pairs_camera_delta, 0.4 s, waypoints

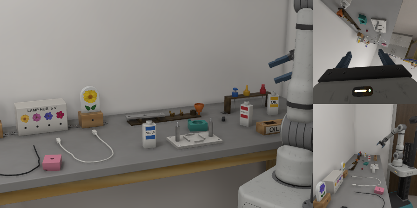R 429 -116 1723, -90 36 27, 3 65 -76, 83. Base. Camera 613, -1 -96 -27

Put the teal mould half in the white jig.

position x=-38 y=+12 z=+22 rotation rx=+15.9 ry=-14.8 rz=-15.4 | base forward=+0 left=+0 turn_left=+0.0
